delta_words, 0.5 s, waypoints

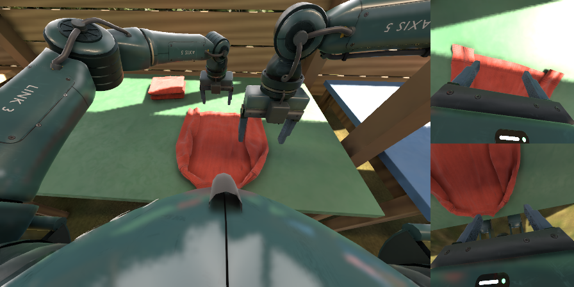R 115 270 235, -1 100 -9, 100 1 -6, 90. L 6 356 507, 1 98 18, 100 0 -6, 92. Base. Head 3 52. Camera 433, 0 78 62, 100 0 0

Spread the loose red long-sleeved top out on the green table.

R right 30 away 90 tipaway 4 close 4 L left 35 up 20 away 5 tipaway 1 close 8 B500500500 E502501
